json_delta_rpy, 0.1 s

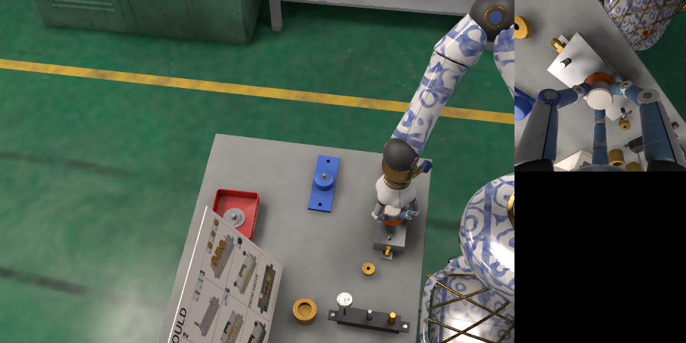R 380 -16 64, -1 0 -100, -28 96 0, 31, tips 0 -24 146, 21 11 146, -19 11 146. Base. Camera 417 793 1558, 17 -50 -85, -98 -19 -9

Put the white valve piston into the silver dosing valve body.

{"arm": {"position": {"x": -0.3, "y": -0.7, "z": -2.2}, "grip": 0.11}}
